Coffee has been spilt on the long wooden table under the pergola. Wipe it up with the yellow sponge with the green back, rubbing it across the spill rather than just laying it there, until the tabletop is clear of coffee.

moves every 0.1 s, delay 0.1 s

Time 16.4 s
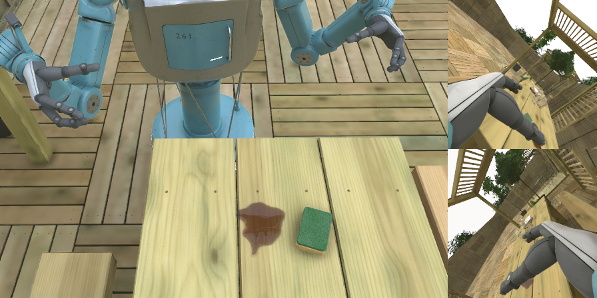C553 R439627380600499493493514401096t515488623i521606624m504606625e404691437 L591646432430501429429495570096t515512623i521394624m504394625e572704508

hold
L498501497t500494501i500506501m500506500
L496504491502499499500t500492501i500509501
L492508480504497497500t500488503i500508502m500506500
L487513469505495496500t500497500i500502500m500502500
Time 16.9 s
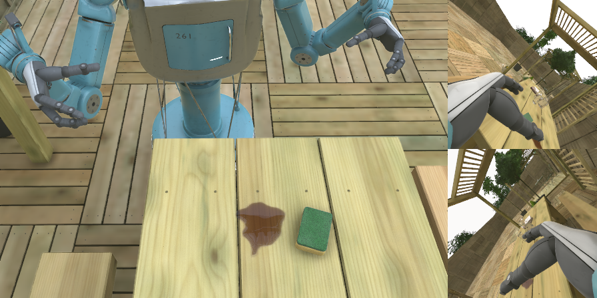C553 R439627380600499493493514401096t515488623i521606624m504606625e404692437 L590648429430504428428495569090t515506624i521402625m504399625e571704508

L483516461506493495500t500497500i500502500m500505500
L481519456507493495500t500488501i500508501e492504478
L480519454508493494500t500501499i500500499m500502500e490504472
L479520453508492494500t500495500i500503500m500502500e489503470
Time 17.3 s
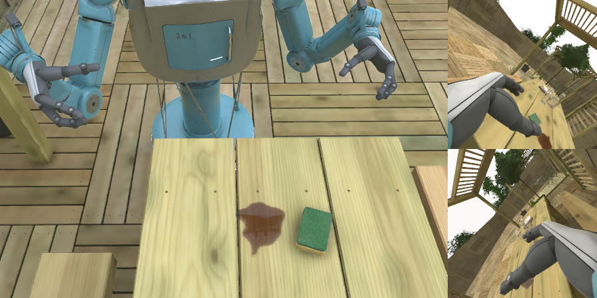C553 R439627380600499493493514401096t515488623i521606624m504606625e404692437 L583655412438515423422494562077t515497625i521407626m504404625e569706502

L479520454508492494500t500486500i500509500m500506500e487502468
L480520453508492494500t500503500i500499500m500501500e493500471
L480520453508492494500t500507499e496497472
L480520454508493495500i500493499e493496470
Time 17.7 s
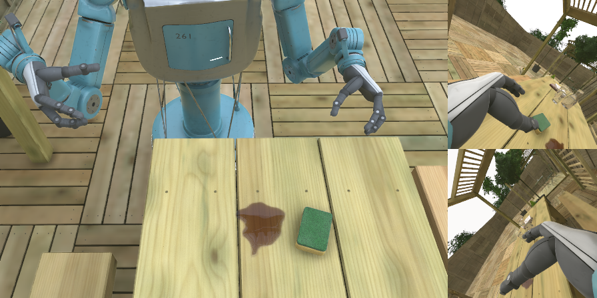C553 R439628380600499493493514401096t515488623i521606624m504606625e404692437 L575664392448529419415494552070t515493626i521410626m504407625e565706489

L480520453508493495500e495494468
L479520452508493494500e501490468
L480519453508492494500e502488467
L480519454508492494500e500485464
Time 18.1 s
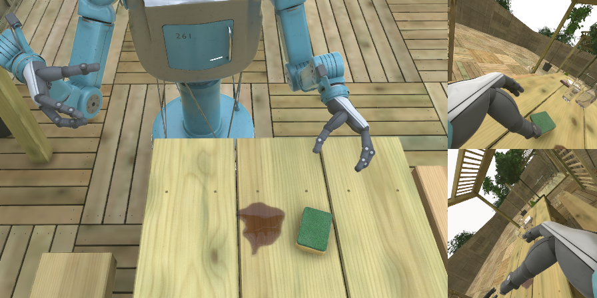C553 R440627380600499493493514401096t515488623i521606624m504606625e404691437 L567673372460542419410496543082t515502624i521405625m504405625e564704476

L480519455508493494500e501483464
L481518457507494495500e499481465
L486514466505495496500e501482471
L491510478504496498500e500487480
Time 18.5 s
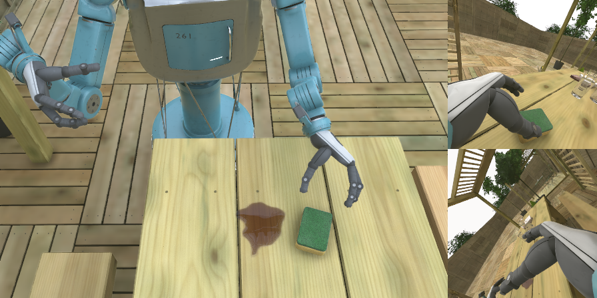C553 R439627380600499493493514401096t515488623i521606624m504606625e404691437 L559681353471554421406499533082t515502624i521405625m504405625e564697461

L496506488502498499500
hold
hold
L500501500
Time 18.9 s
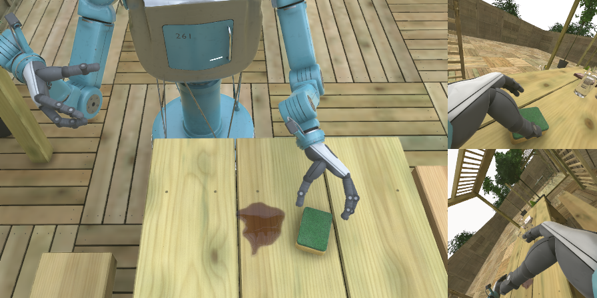C553 R439627380600499493493514401096t515488623i521606624m504606625e404692437 L557683349475556421405500531082t515502624i521405625m504405625e564693455

L499504497
L498508494
L497516489e500498497
L496523486e505495496
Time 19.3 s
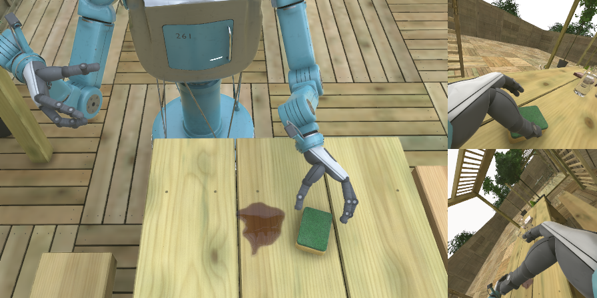C553 R439627380600499493493514401096t515488623i521606624m504606625e404691437 L557686347474556421405500531082t515502624i521405625m504405625e563693455

L498524489e504497498
L499522493e500501501
L499517497
L499512498
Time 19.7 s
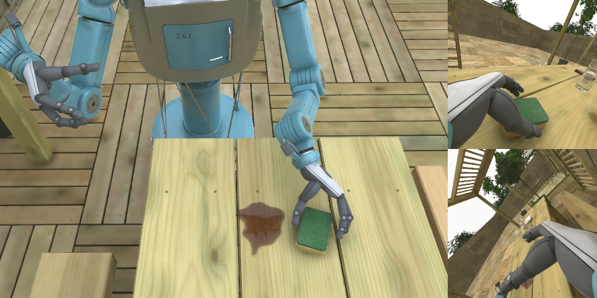C553 R439627380600499493493514401096t515488623i521606624m504606625e404692437 L556695343475556421405500531082t515502624i521405625m504405625e564692455

L499506500
L500502500
L500500500
hold
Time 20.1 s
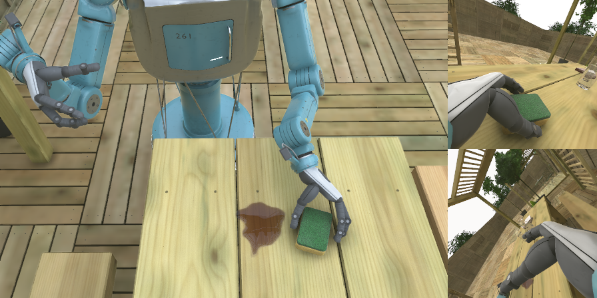C553 R439627380600499493493514401096t515488623i521606624m504606625e404692437 L556697342474556421405500531082t515502624i521405625m504405625e563693455

hold
Lt500494500i500506500m500506500
Lt500488500i500512500m500511500
Lt500487500i500512500m500512500
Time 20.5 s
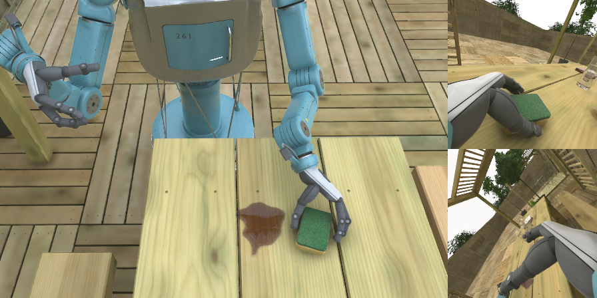C553 R439627380600499493493514401096t515488623i521606624m504606625e404692437 L556697342474556421405500531077t515499624i521408625m504408625e563693455

Lt500497500i500501500m500501500
Lt500494500i500503500m500502500
Lt500496500i500504500m500504500
Li500505500m500505500
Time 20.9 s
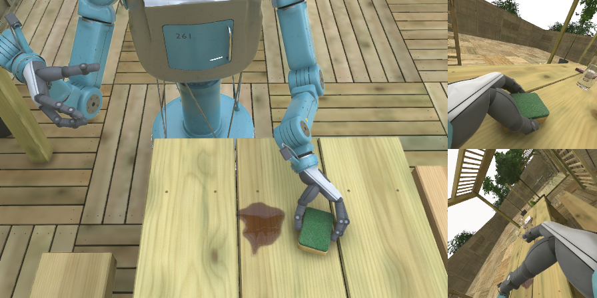C553 R439627380600499493493514401096t515488623i521606624m504606625e404692437 L556697342474556421405500531062t515491624i521415625m504414625e563693455

Lt500499500i500501500m500501500
Lt500494500i500503500m500501500
Lt500490500i500505500m500503500
Lt500488499i500507499m500504499
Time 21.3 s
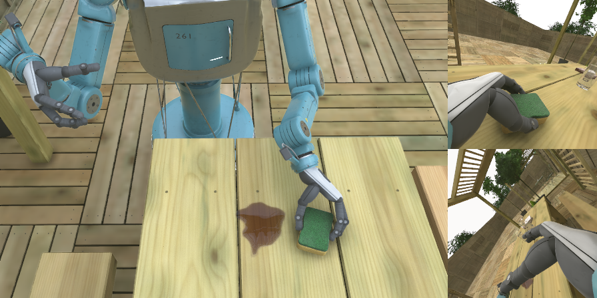C553 R439627380600499493493514401096t515488623i521606624m504606625e404692437 L556697342474556421405500531057t515489624i521418625m504416626e563693455

Lt500489499i500507499m500505499
L500497500m500505499
L498492500t500494500i500504500
L493486498t500497500i500502500
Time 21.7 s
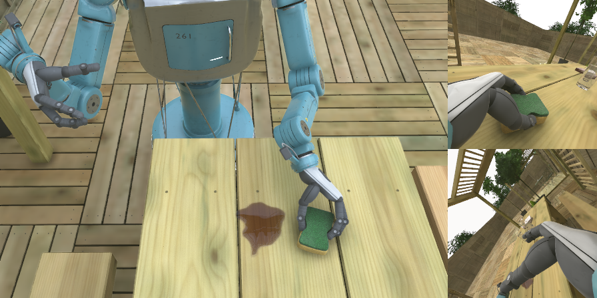C553 R439627380600499493493514401096t515488623i521606624m504606625e404692437 L556697342475556421405500531047t515483624i521423625m504419625e563693455

L486481496t500498500m500503500e500490488
L476484493t500498500e503484483
L466493490t500498500i500501500e494484481
L457501489t500498500m500502500e479489482
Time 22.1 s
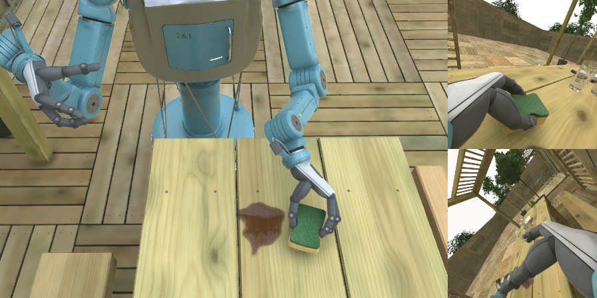C553 R440627380600499493493514401096t515488623i521606624m504606625e404691437 L548690340475556421405500531048t515484625i521423625m504419625e563689450

L453503488t500498500e468492483
L452504487i500501500e464491484
L451504487t500498500e464488484
L453503488e470482483
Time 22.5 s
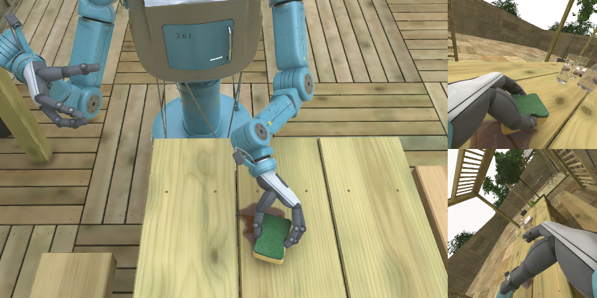C553 R440627380600499493493514401096t515488623i521606624m504606625e404691437 L528692335475556421405500531050t515486625i521422625m504419625e552685443

L457503489e475477482
L466502491i500501500e481479485
L477502494e486485490
L488501497e492492495
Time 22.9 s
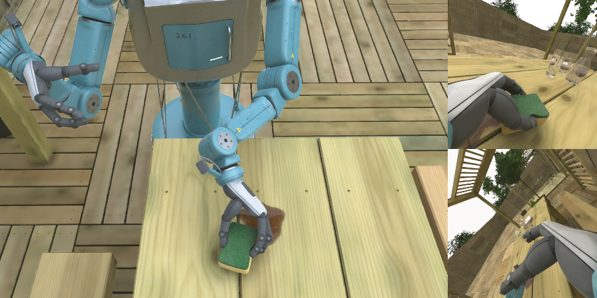C553 R439628380600499493493514401096t515488623i521606624m504606625e404691437 L512693330475556421405500530051t515486625i521422625m504419625e540676436

Li500501500
hold
hold
hold
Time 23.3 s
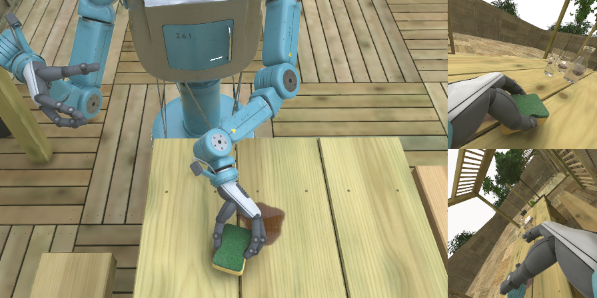C553 R439627380600499493493514401096t515488623i521606624m504606625e404691437 L510693330475556421405500531051t515486625i521422625m504419625e538674435

L500505502
L501511504e505503501
L503513508e511504501
L505511512e517505502
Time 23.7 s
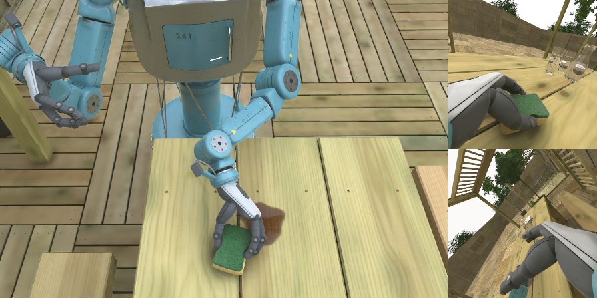C553 R439628380600499493493514401096t515488623i521606624m504606625e404691437 L510696331475556421405500531051t515486625i521422625m504419625e539675435

L507508521e524509506
L510504529501500500500e528514510
L511502533i500501500e527517514
L511502533e525516516
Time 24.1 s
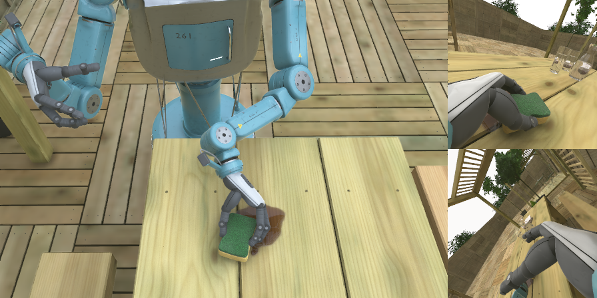C553 R439627380600499493493514401096t515488623i521606624m504606625e404691437 L513698341475556421405500531051t516486625i521421625m504419625e549679438

L511501533e523515517
L511501534e522513517
L511501534e520515519
L512501532e517515520
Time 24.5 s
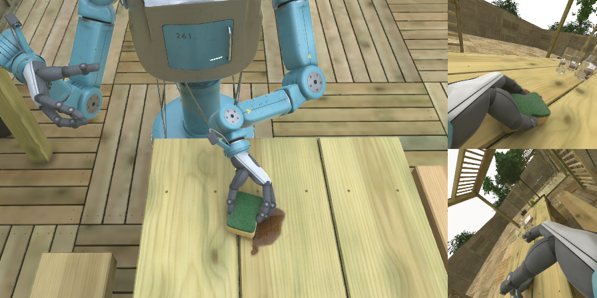C553 R439627380600499493493514401096t515488623i521606624m504606625e404691437 L517698355474556421405500531051t516487625i521421625m504419625e559685445

L516501526e518511518
L519501518e519505515
L522501503e517499508
L520501488
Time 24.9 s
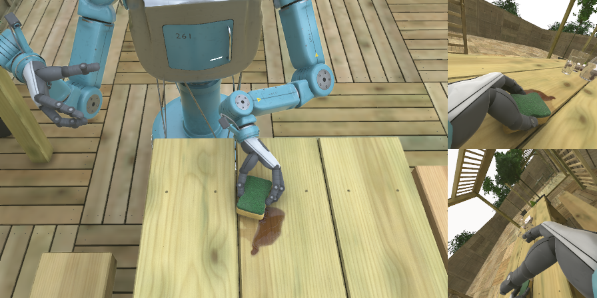C553 R439627380600499493493514401096t515488623i521606624m504606625e404691437 L524698365474556421405500531052t516487625i521421625m504420625e567690452

L510501476
L498501470
L491500467m500501500
L489500466e482485478
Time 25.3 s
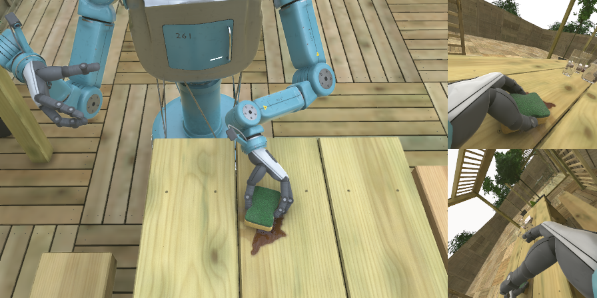C553 R439627380600499493493514401096t515488623i521606624m504606625e404691437 L527698354475557421405500531052t516487625i521421625m504420625e567687450

L489500466e482482477
L489500466e478484480
L488501467e475485482
L490501468
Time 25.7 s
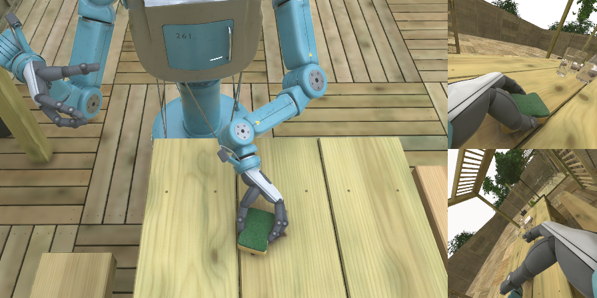C553 R439627380600499493493514401096t515488623i521606624m504606625e404692437 L522698340475557422405500531052t515487625i521421625m504420625e558681441

L496501471
L504500475
L515500486
L524501499
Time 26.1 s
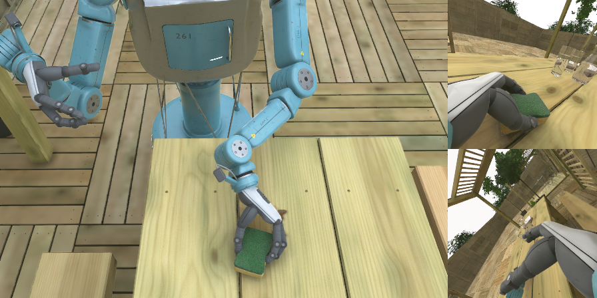C553 R439627380600499493493514401096t515488623i521606624m504606625e404692437 L522698329475557422405500531052t516487625i521421625m504420625e549675435

L523501515
L517501526e530513515
L512501532e528516519
L511501534
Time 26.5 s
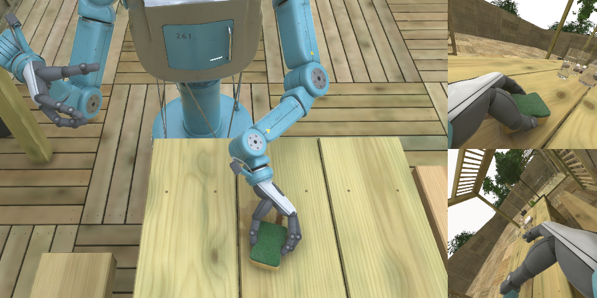C553 R439627380600499493493514401096t515488623i521606624m504606625e404691437 L530698336475556421405500531052t516487625i521421625m504419626e558678439

L511501534
L511501534
L511501535
L511501533
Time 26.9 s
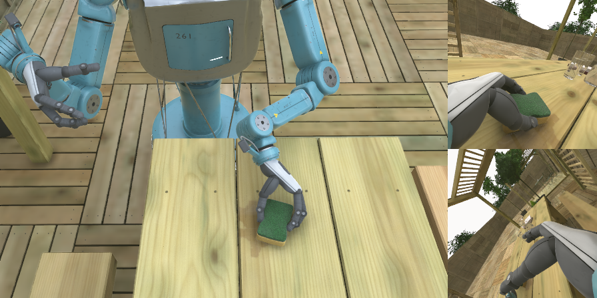C553 R439627380600499493493514401096t515488623i521606624m504606625e404692437 L534698350475556421405500531052t516487625i521421625m504419626e568684448

L509501527
L506501519e513502511
L503501510
L501501504
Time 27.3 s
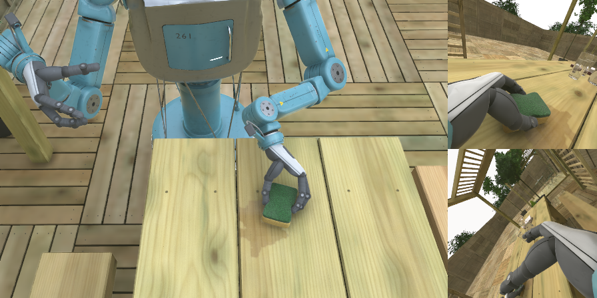C553 R439627380600499493493514401096t515488623i521606624m504606625e404692437 L538698360475556421405500531052t516487625i521421625m504419626e575687455

hold
hold
L502495498
L506489495
